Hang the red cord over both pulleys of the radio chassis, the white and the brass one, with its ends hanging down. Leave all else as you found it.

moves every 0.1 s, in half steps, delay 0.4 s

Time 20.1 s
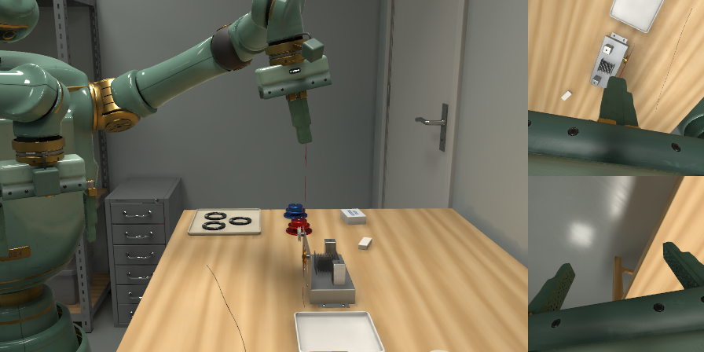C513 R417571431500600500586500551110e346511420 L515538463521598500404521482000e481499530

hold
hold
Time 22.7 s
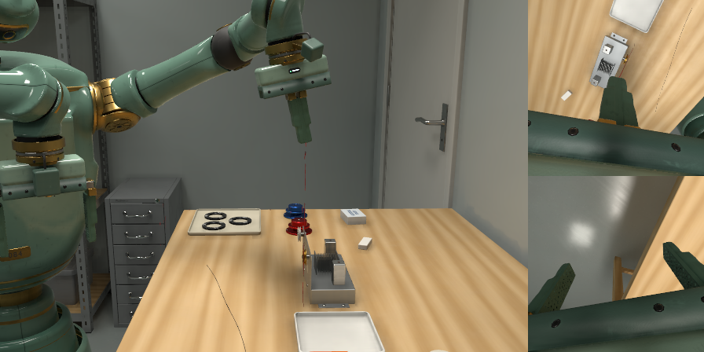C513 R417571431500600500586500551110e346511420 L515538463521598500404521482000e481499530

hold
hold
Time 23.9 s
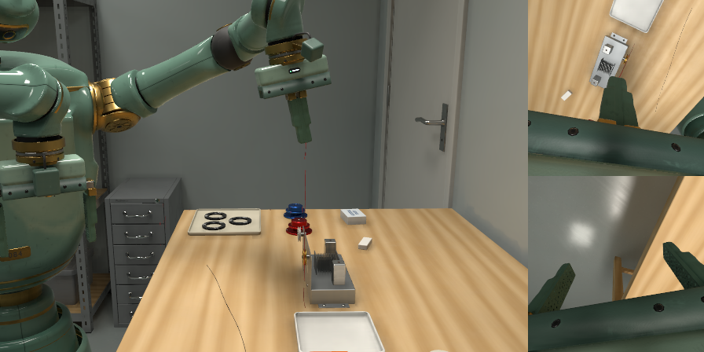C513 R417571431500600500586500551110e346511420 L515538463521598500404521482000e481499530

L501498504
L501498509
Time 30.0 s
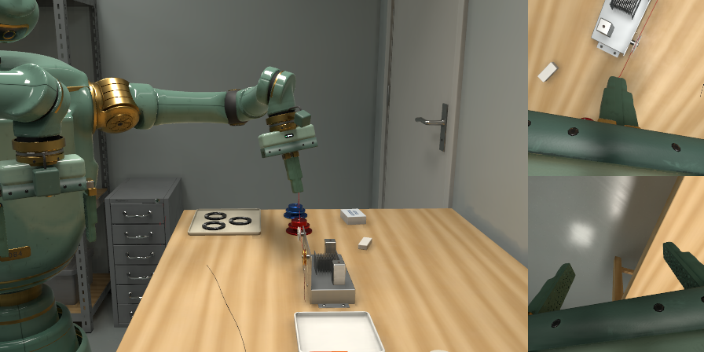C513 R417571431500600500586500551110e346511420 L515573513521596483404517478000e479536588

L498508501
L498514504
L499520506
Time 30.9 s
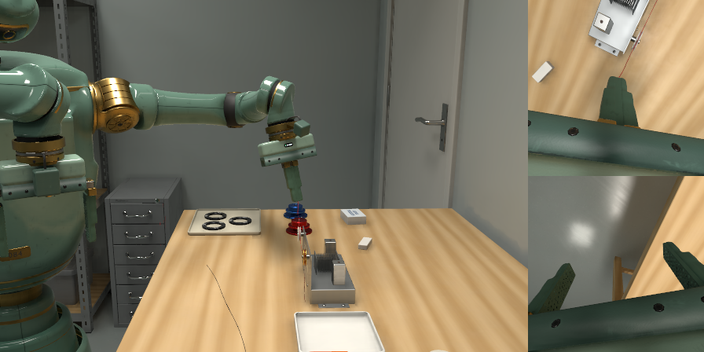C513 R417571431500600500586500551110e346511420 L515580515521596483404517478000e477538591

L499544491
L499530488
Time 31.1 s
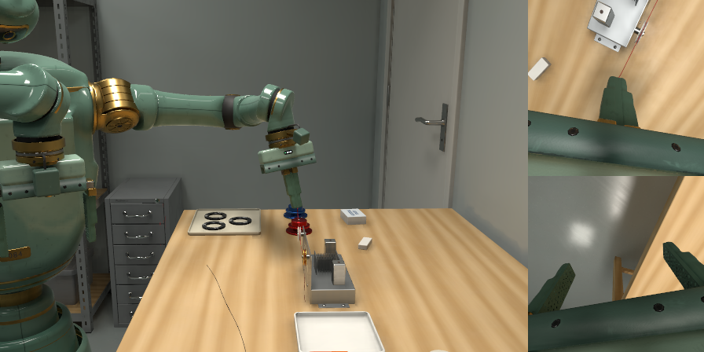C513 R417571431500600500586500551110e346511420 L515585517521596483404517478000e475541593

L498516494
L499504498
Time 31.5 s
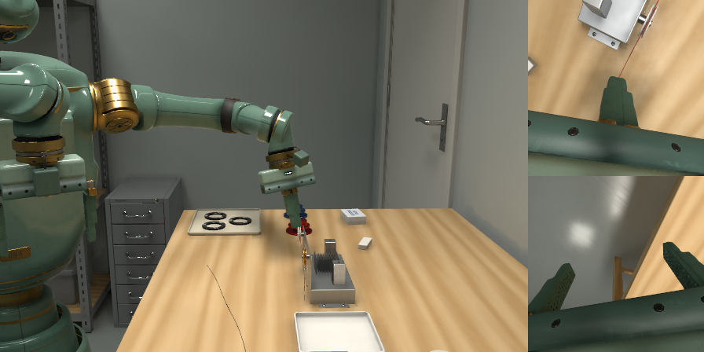C513 R417571431500600500586500551110e346511420 L515595516521596483404517478000e476541592

hold
hold
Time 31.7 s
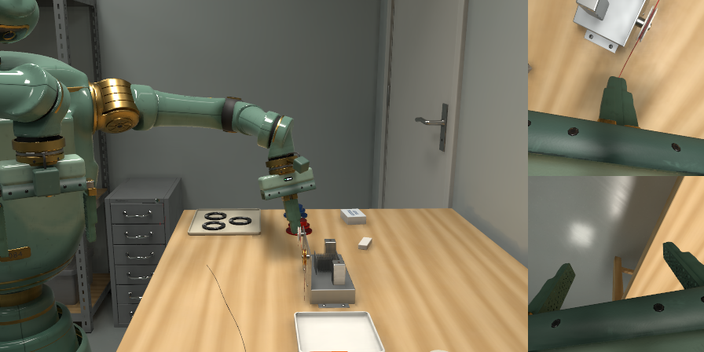C513 R417571431500600500586500551110e346511420 L515597516521596483404517478000e476541592

L498498501500500500518
hold
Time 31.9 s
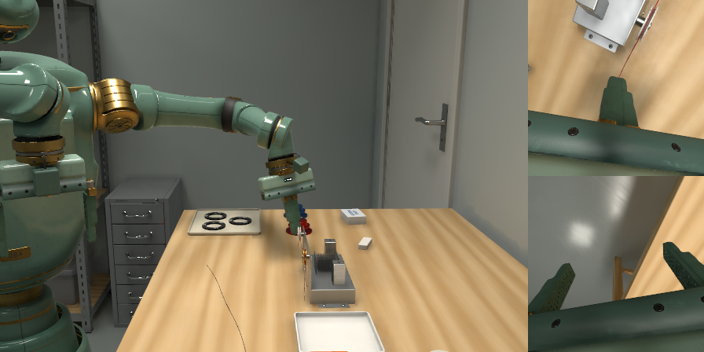C513 R417571431500600500586500551110e346511420 L515596516521596483404517478000e476541592

hold
hold
L499496503500500500506
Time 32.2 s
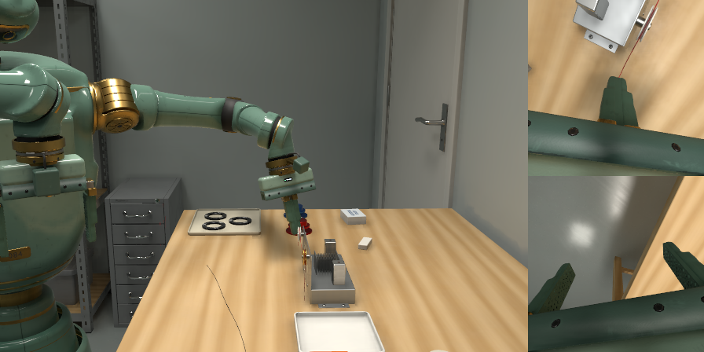C513 R417571431500600500586500551110e346511420 L515596516521596483404517478001e476541592

L500478507
L498456516
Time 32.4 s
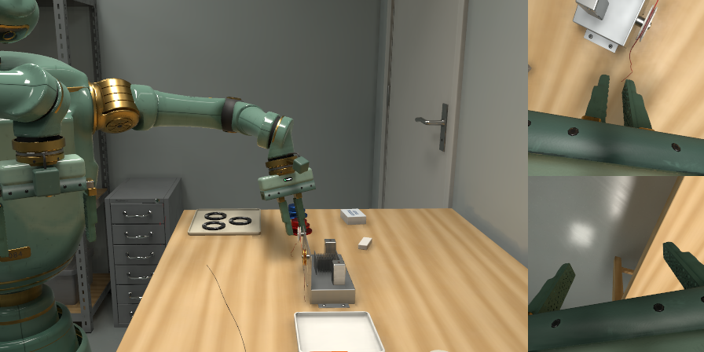C513 R417571431500600500586500551110e346511420 L515596516521596483404517478018e476541592

L493432526
L487416535
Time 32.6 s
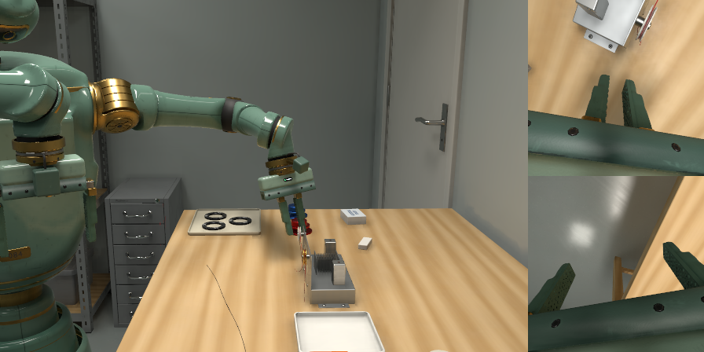C513 R417571431500600500586500551110e346511420 L515596516521596483404517478024e476541592

L482418534
L479430526
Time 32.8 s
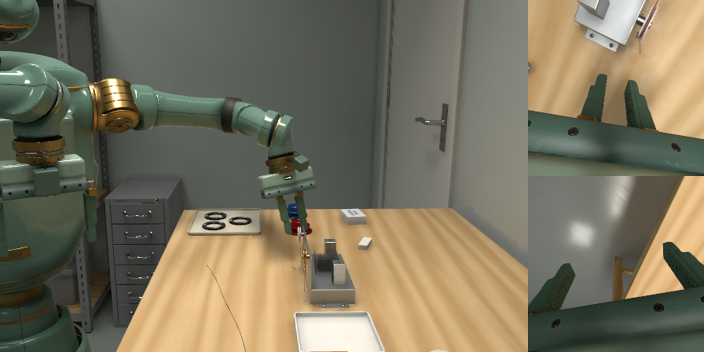C513 R417571431500600500586500551110e346511420 L515593517521596483404517478024e475542593

L486458514
hold
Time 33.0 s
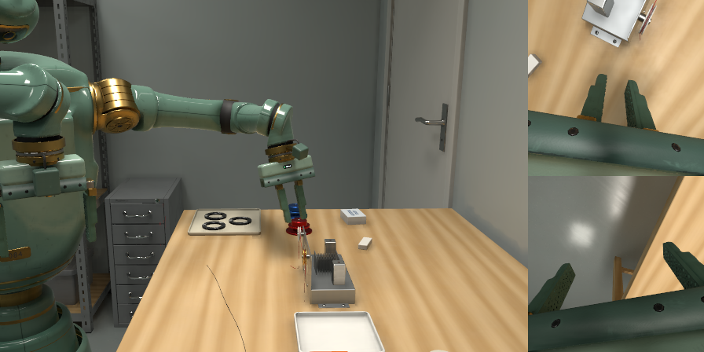C513 R417571431500600500586500551110e346511420 L514585520521596482404517478024e473544595

hold
hold
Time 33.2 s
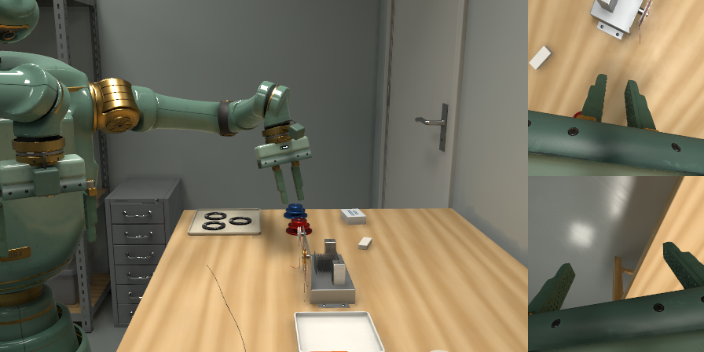C513 R417571431500600500586500551110e346511420 L512577523521596482404517478024e472544597

hold
hold
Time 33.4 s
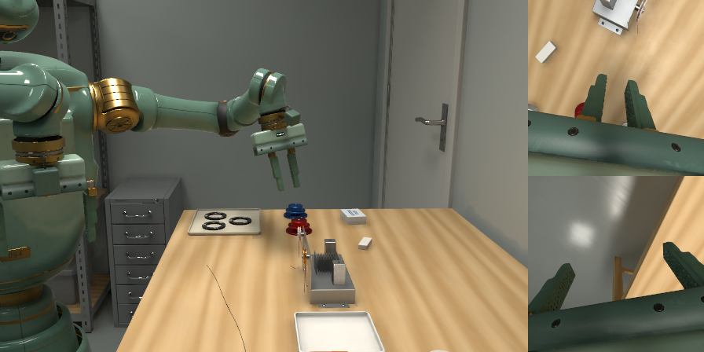C513 R417571431500600500586500551110e346511420 L511573524521596482404517477024e472544597

hold
hold
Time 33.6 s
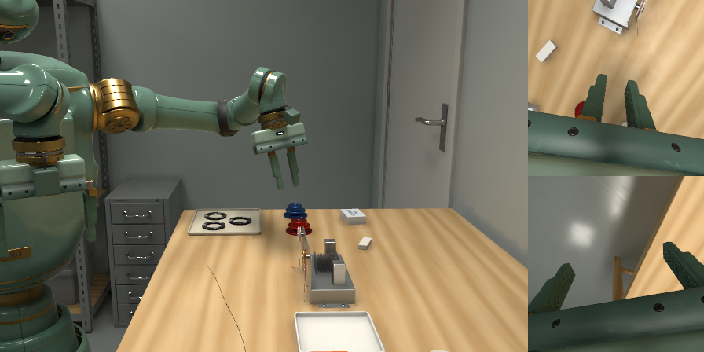C513 R417571431500600500586500551110e346511420 L511573524521596483404517478024e472544597

hold
hold
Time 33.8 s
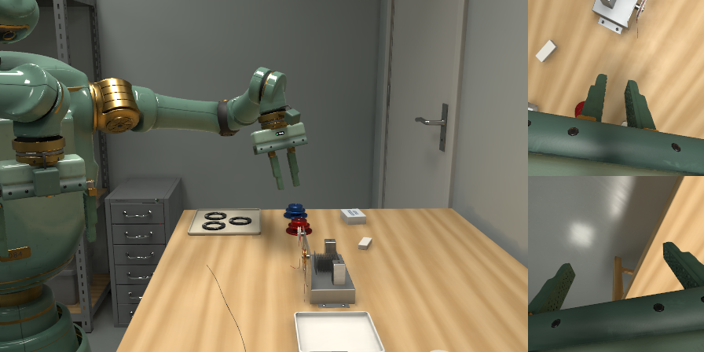C513 R417571431500600500586500551110e346511420 L511573524521596483404516478024e472544597

hold
hold
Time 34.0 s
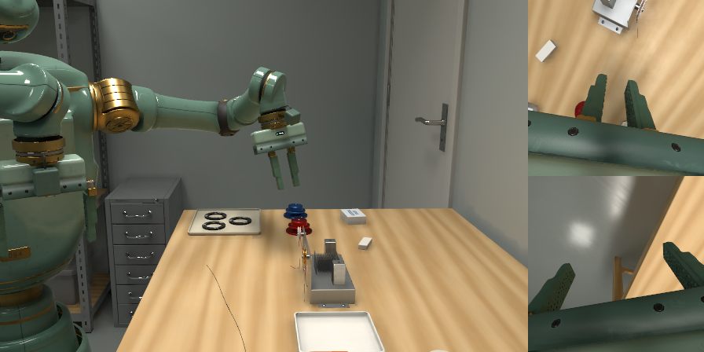C513 R417571431500600500586500551110e346511420 L511573524521596483404516478024e472544597

hold
hold
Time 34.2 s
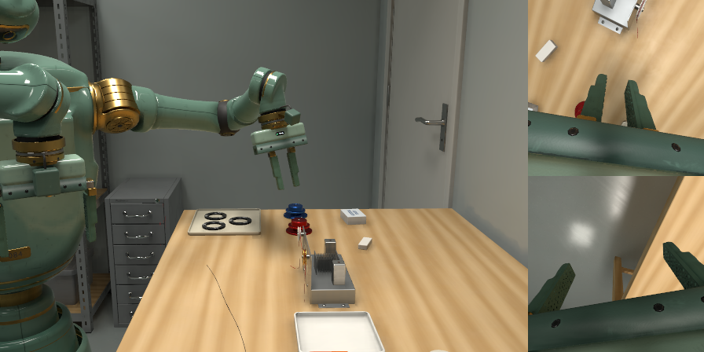C513 R417571431500600500586500551110e346511420 L511573524521596483404516478024e472544597

done
